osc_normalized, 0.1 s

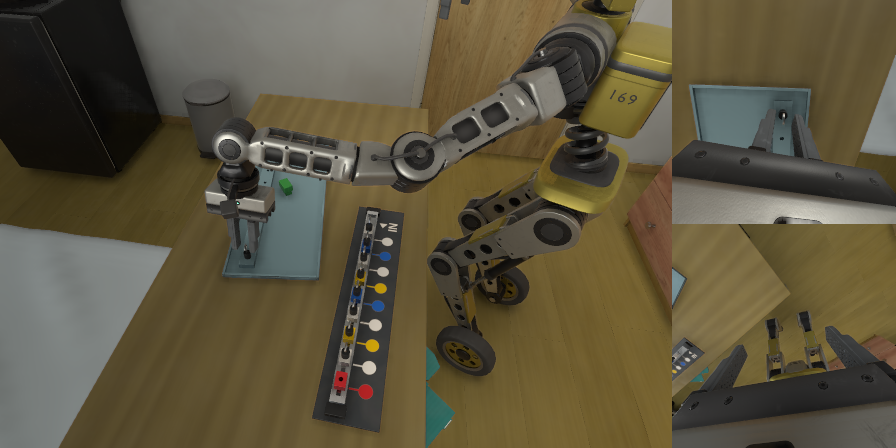R 341 -16 300, 0 0 -100, 0 -100 0, 110. L 395 682 55, -8 19 -98, 92 39 0, 24. Base. Camera -30 984 641, 39 -56 -73, -81 -59 1

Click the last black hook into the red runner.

[0.000, 0.000, 0.000, 0.000, 0.000, 0.000, -1.00, -0.001, 0.001, -0.041, 0.000, 0.000, 0.000, 0.56, 0.000, 0.000, 0.000]
